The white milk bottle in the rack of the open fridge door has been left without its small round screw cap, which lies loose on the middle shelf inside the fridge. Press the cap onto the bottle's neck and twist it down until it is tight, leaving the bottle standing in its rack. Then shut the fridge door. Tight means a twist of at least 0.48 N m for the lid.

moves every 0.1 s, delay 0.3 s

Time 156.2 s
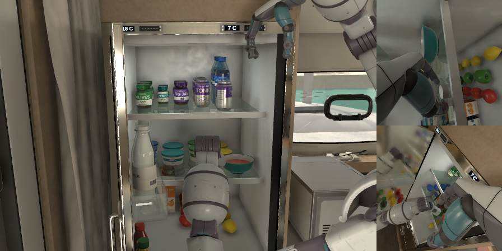C513 R557500487500600500426501568084t522506653i530611655m506610654e652490545 L515618569453565560423503436027t521475653i522409654m509446592e516653437

Lt501485497i502517497m500500496
Lt502483497i503518496
Lt502478495i503521494m500500496
Lt503473493i504525492m500500496
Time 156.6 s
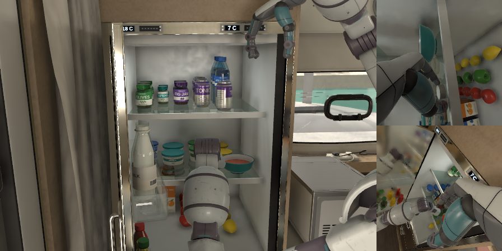C513 R557500486500600500426501568084t522506653i530611655m506610654e652490545 L515619568453564560423503436018t521469652i523417654m509446590e516654437

L500497500m500500496
L500492499t503472492i504526492m500500496
L499485494t503472491m500500496
L499481490m500500496
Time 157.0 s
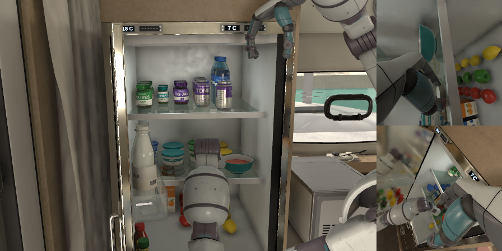C513 R557500486500600500426501568084t522506653i530611655m506610654e652490545 L515619568452564560423502436015t521467652i523419653m509446585e516654437

L499482488t503474492i504525492m500500497
L499487490t503477494i504523493m500499497
L499493494t502479494i503521493
Lt502481495i503519494
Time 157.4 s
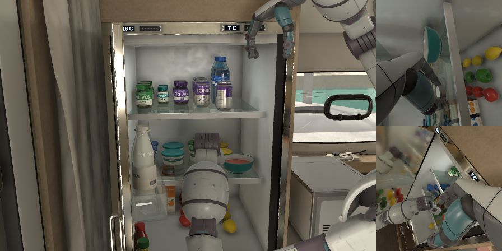C513 R557500486500600499426501568084t522506653i530611655m506610654e652490545 L515612565452564560423502436014t521466652i523418654m509445580e514651437

Lt502483496i502518495
Li502517496
Lt502483496
hold
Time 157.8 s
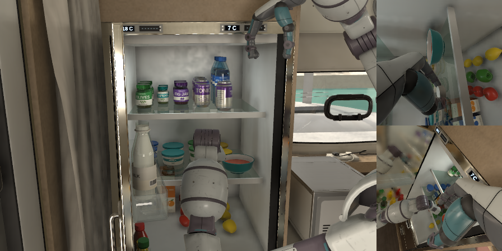C513 R557500487500600499426501568084t522506653i530611655m506610654e652490545 L515610564453564560423502436015t521467653i523418654m509444579e513650436

Lt502485496i502515495
L501500500t502486497i502514496
Lt502487497i502513496
Lt502486496i502514496
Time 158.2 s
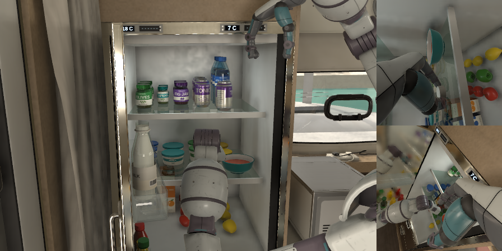C513 R557500486500600500426501568084t522506653i530611655m506610654e652490545 L515610564452564560423502436015t521467653i523418654m509444579e513650436

Lt502484496i502515496
Li503516496
L501500495502499498500t502481495i503518495
L502499487504497495500
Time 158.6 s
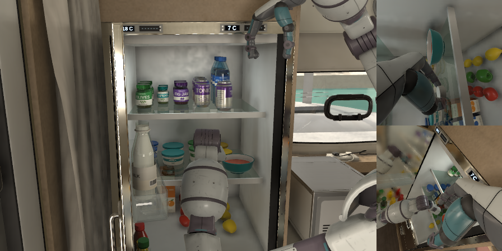C513 R557500487500600500426501568084t522506653i530611655m506610654e652490545 L515610564452564560423502436016t522467653i523418654m509444579e513650436

L504499474506495491500t502479495i503520494
L507498460509494487500e514532469
L508500449511494485500e520540460
L509502445512496484500
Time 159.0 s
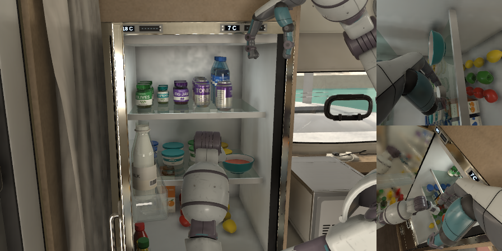C513 R557500487500600499426501568084t522506653i530611655m506610654e652490545 L516610558455565561426511434015t522467653i523418654m509444579e514654432

L509502444511497485500t502482495i502518495
L509503445511498485500e527534451
L508503445510500486500t502483496i502517496e530532451
L508505445510501487500e532530450
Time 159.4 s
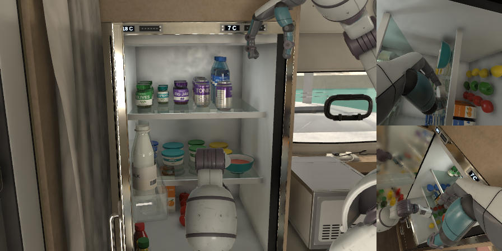C513 R557500486500600499426501568084t522506653i530611655m506610654e652490545 L520610537465563569436537433015t521467653i524418654m509444579e523670414

L507504444509502489500t502484496i502517496e533525449
L507505444509503490500t502485497i502516496e535522450
L506502444509505491500t502486497i502514496e535518452
L506504444508505491500t502488497i502513496e536516455
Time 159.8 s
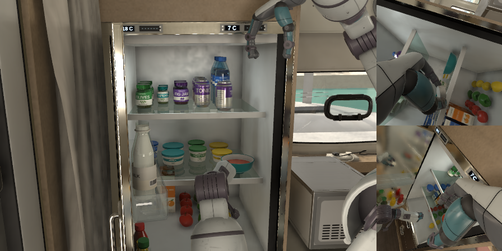C513 R557500487500600499426501568084t522506653i530611655m506610654e652491545 L524611511478557579445559441015t522467653i523418655m509444579e536682393

L504501444507505492500t501489497i501511497e534512460
L503498445506505493500e532509466
L501495446505505495500t501486497i502513497
L500492447505504496500t501484496i502515496
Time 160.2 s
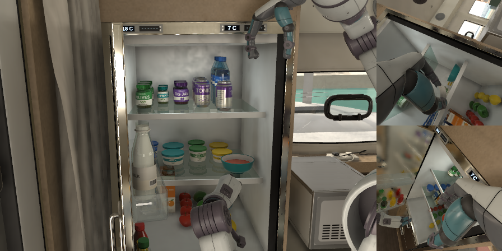C513 R557500486500600499426501568084t522506653i530611655m506610654e652490545 L527611488489550586449571452016t522468653i523418654m509444579e551689374

L498488448503503496500t501483496i502516496
L495483450
L492477454500500499500
L490472458499498500500
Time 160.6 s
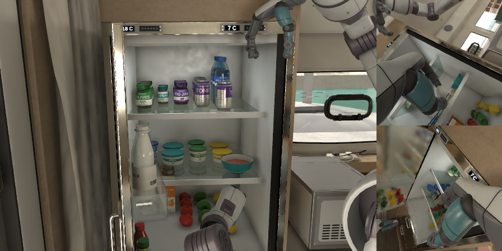C513 R557500486500600499426501568084t522506653i530611655m506610654e652490545 L527608468495545589451577459016t522467653i523418654m509444579e561690363

L489467463497497501500t502485497i502515496
L487461467495495503500
L485457473493493504500t501486497i502514496
L484454478492492505500i502513497
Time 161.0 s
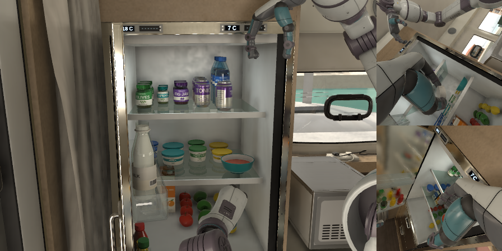C513 R557500486500600499426501568084t522506653i530611655m506610654e652490545 L524597451493547588452576456016t521467653i523418655m509444579e555684353

L483451483492491506500t501487497
L483449487491490507500i502512497
L483448491490490508500t502488497
L483448494489491509500t501489497
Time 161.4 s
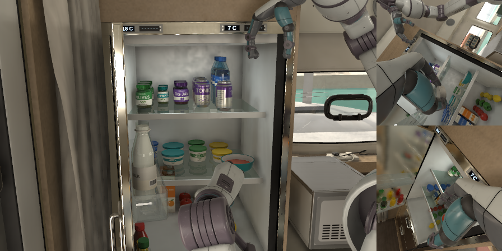C513 R557500486500600500426501568084t522506653i530611655m506610654e652490545 L517579441480555581453567443016t521467653i523418655m509444579e535665341

L483450496489492510500i501511497
L483451498489493511500i501512497
L482453498489493512500t502486497i502514497
L479454498489493512500t501484496i502515496
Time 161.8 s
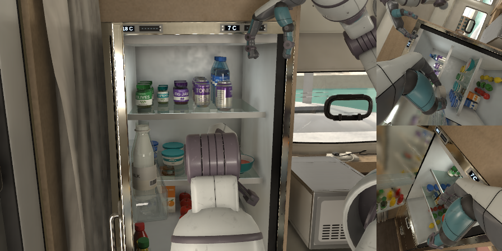C513 R557500486500600500426501568084t522506653i530611655m506610654e652490545 L507556437462565566453548426016t522468653i523418655m509444579e519631327

L477456498489494512500
L475457498488494513500
L473459497488493513500t502486497i502514496
L469463497488492511500
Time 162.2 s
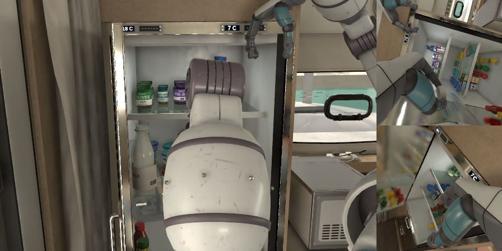C513 R557500486500600500426501568084t522506653i530611655m506610654e652490545 L499539436447567552454529416016t521468653i523418655m509444579e516593315

L465469497490490509500
L467479499493489507500
L475488500496490504500
L485495500
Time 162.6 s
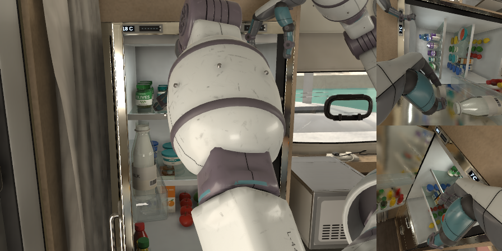C513 R557500486500600500426501568084t522506653i530611655m506610654e652490545 L486524434433566534461507408016t522468653i523418654m509444579e525560309

L494499500500498501500
L499501499
hold
hold
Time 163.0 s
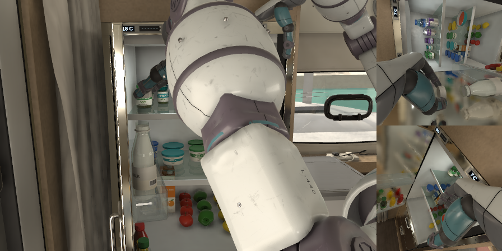C513 R557500487500600499426501568084t522506653i530611655m506610654e652490545 L478521434428564525469502405016t522468653i523419654m509444579e527551310

hold
hold
L500501501
hold
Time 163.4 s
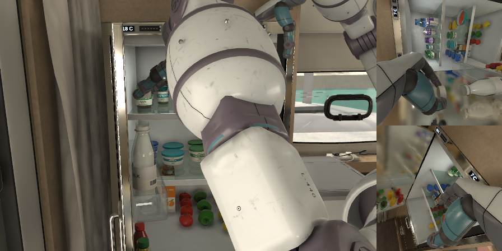C513 R557500486500600500426501568084t522506653i530611655m506610654e652490545 L478521433427564525469503405016t522468653i523419654m509444579e527552310

hold
L500500500
hold
hold
R498501498499500500500
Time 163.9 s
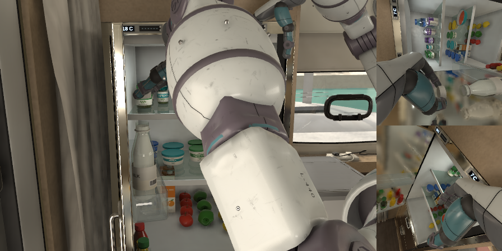C513 R557500486500600500426501568084t522506653i530611655m506610654e652490545 L478521434427564525469503405016t522468653i523419654m509444579e527552310

R495503495497500501500
R492506490496501502500e499499498
R490509486495501503500e500498497
R488510482493501504500e498498497
R486512478490501504500e496500499
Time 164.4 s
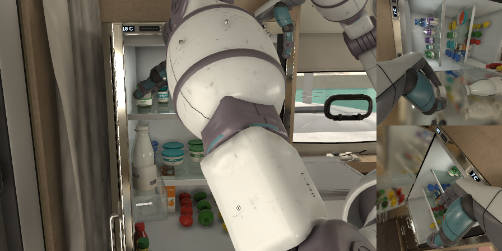C513 R556501485499600497427502568084t522506653i530611655m506610654e651490545 L478521434427564525469503405016t522468653i523419654m509444579e527552310

R483514475488502505500e495499497
R481517471485503505500e495500498
R480518467483504505500e495499497
R481519464481505504500e494499496
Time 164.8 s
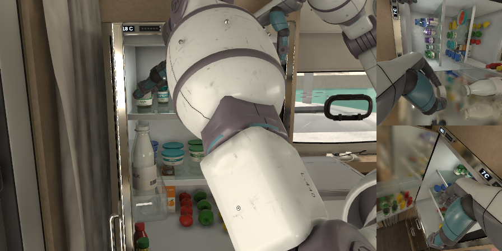C513 R549506475493598484428507569084t522506653i530611655m506610654e650490543 L479521434427564525469503405016t522468653i523419654m509444579e527552310

R481520460479506504500e493500497
R481521458477507503500e492500496
R482519456475508502500e493499496
R483520456472509501500e492500496
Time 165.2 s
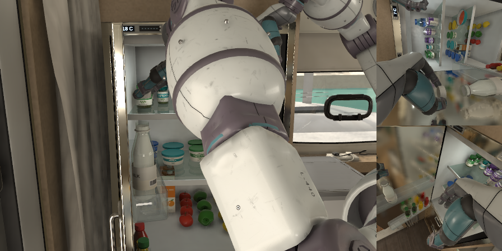C513 R542513461487592464431518570084t522506653i530611655m506610654e647489542 L478521434428564525469503405016t522468653i523419654m509444579e527552310

R484519456470511499500e493499495
R485519457469513497500e492500496
R486517458467514496500e493499495
R486516460466515493500e491500495
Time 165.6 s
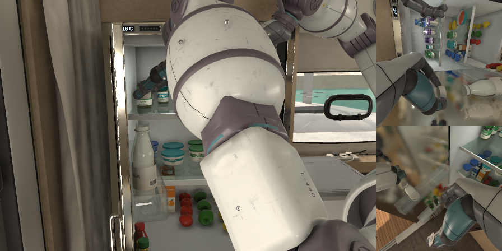C513 R534521441480574435439542567084t522506653i530611655m506610654e643489539 L478521434427564525469503405016t522468653i523419654m509444579e527552310

R486515465465516491500e490500494 L500500500
R486514469465517489500e490500494
R486514473464518488500e491499493
R486514477464519486500
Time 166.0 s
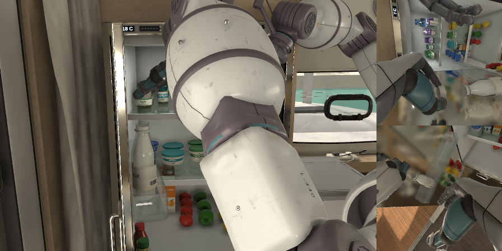C513 R528526423469541414457575551084t522506653i530611655m506610654e639488536 L478521434428564525469503405016t522468653i523419654m509444579e527552310

R486513483464519485500
R486513488465519484500
R486515493465519483500
R485515498465519482500
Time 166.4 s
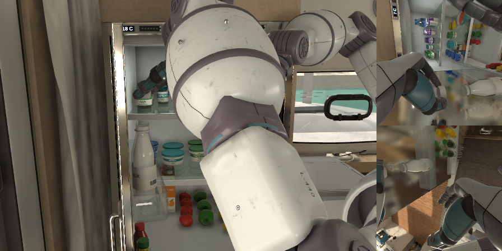C513 R520531411447500415486599509084t522506653i530611655m506610654e635488533 L478521434427564525469503405016t522468653i523419654m509444579e527551310

R485516502466519483500
R486516506467519483500
R487516510468518484500e491501494
R488518512469517485500e491501494
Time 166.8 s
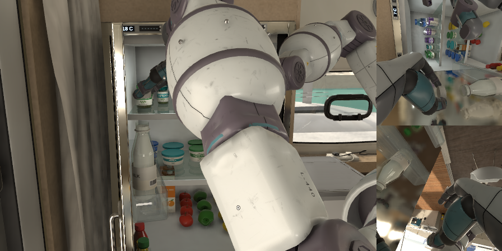C513 R514536409426482435505594467084t522506653i530611655m506610654e631488530 L478521434427564525469503405016t522468653i523419654m509444579e527551310

R489517514470516487500e492500493
R490517516472515488500e492501494
R491516517474514489500e494500494
R493516518476513490500e494500494 Lt500485497
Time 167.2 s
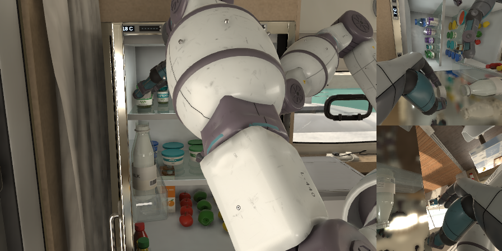C513 R508543414408479467511568427084t522506653i530611655m506610654e627488527 L478521434427564525469503405016t522468653i523419654m509444579e527551310

R495514518478513492500e494501495
R496512517480512494500e495499494
R497514516482510495500e495500496
R497510514485509496500e496499494 Lt502486497i502512497
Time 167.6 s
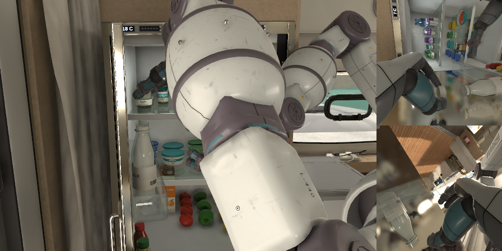C513 R503550423401488496500532405084t522506653i530611655m506610654e625488525 L478521434427564525469503405016t521468653i523419654m509444579e527551310

R498510513487508496500e496501497 Lt502487497
R499507511489506498500e498499496 Li502511497
R499506509491505498500e498499496
R499503506494504499500e498499495
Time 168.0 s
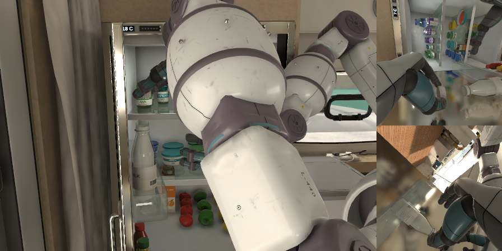C513 R502555429401496510490512401084t522506653i530611655m506610654e623489524 L478521434428564525469503405016t521468653i523418654m509444579e527551310

R500502503e499499497
R500503501499501500500 Lt502486497i502513497
hold
hold
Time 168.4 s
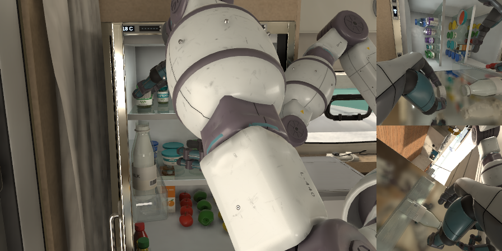C513 R502557433401500516484500401084t522506653i530611655m506610654e622489523 L478521434427564525469503405016t521468653i523418654m509444579e527551310

hold
R501499500
Re505493491
Re509485479 Lt502488497i501512497
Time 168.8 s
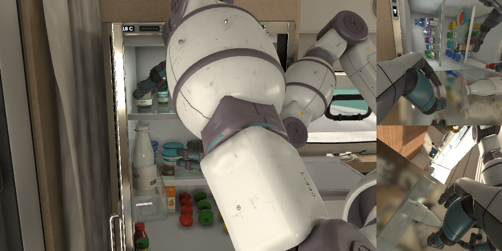C513 R502558433401500517483500401084t522506653i530611655m506610654e622489522 L478521434428564525469503405016t521467653i524418655m509444579e527551310

R500499499e511481470
R500498499e512480468
R500499499e511482467
R501498500e512483465
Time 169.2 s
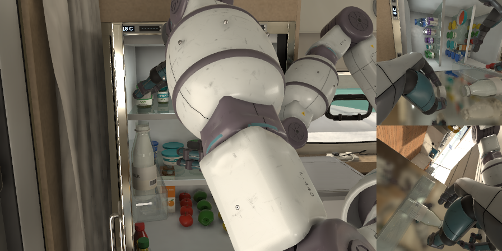C513 R502557433401500517483500401084t522506653i530611655m506610654e624484515 L478521434427564525469503405016t522467653i523418655m509444579e527552310

R500499501500500500500e510486469 Lt502487497i502513497
Re506492480
hold
hold
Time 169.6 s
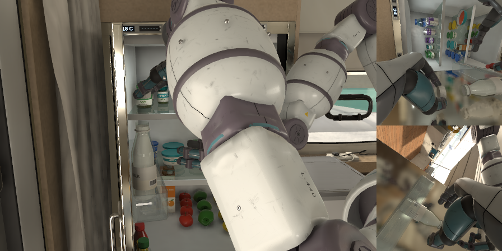C513 R502557433401500517483500401084t522506653i530611655m506610654e629477502 L478521434428564525469503405016t522467653i523418655m509444579e527551310

hold
hold
R498501498 L500501500500495500500
R494503495e489507507 L500503501500489500500
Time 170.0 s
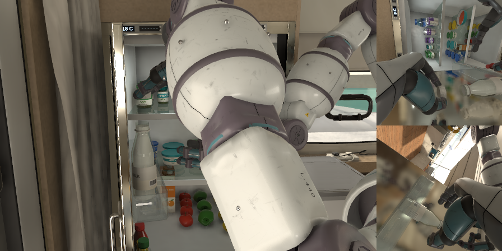C513 R502558433401500517483500401084t522506653i530611655m506610654e629476500 L478521434428564525469503405016t522467653i523418655m509444579e527552310

R488506492t500501500m500499500e480513513 L501505503500482500500
R484508492t500505500i500498500m500498500e475517515 L500506506500477500500
R482509492t500501500i500499500m500499500e474518514 L499507507500473500500t500488497
R483508491t500503500i500499500m500499500e474519514 L499508506500471501500
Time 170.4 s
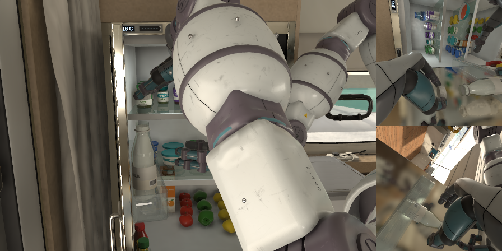C513 R499559431401500517483500401084t522506653i530611655m506610654e625479503 L478522433425564514483503401016t522467653i523418655m509444579e529548310

R487506492t500498500m500501500e479516512 L500508505500471501500
R492504493e486511508 L500507505500471501500
R497503496e492507506 L499507505500471501500
Re497504504 L499508506500472500500
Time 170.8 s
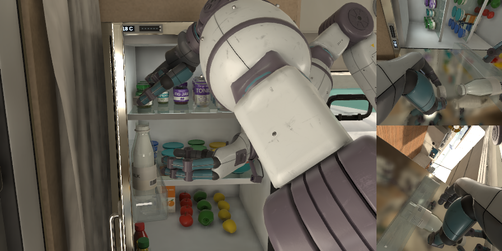C513 R492562427401500517483500401081t522508653i530610655m506609654e615486508 L477526434426564480528503404016t521468653i523418655m509444579e537528313

L498508506500472500500
L497509506500473500500
L497505504500479501500e505468535
L498503502500486501500e493487523
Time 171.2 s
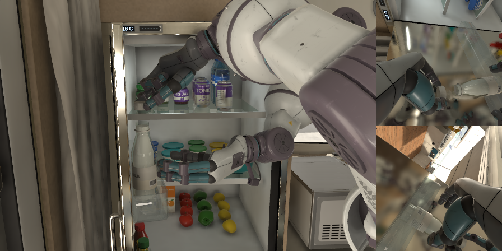C513 R492562426401500517483500401082t522507653i530610655m506610654e613488509 L477529435438565455560502420016t521468653i523418655m509444579e545505327

L499502499500493500500
hold
hold
hold
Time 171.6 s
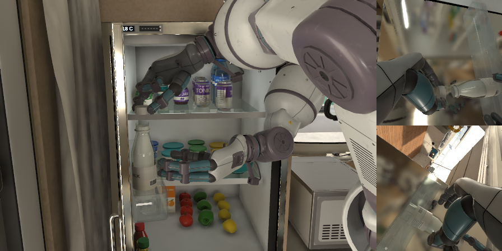C513 R492562426401500517483500401082t522507653i530610655m506610654e613488509 L477530435450564442577503436016t521468653i523418655m509444579e545497337

hold
hold
Re502497494
R499499499e506490483 Lt502487498
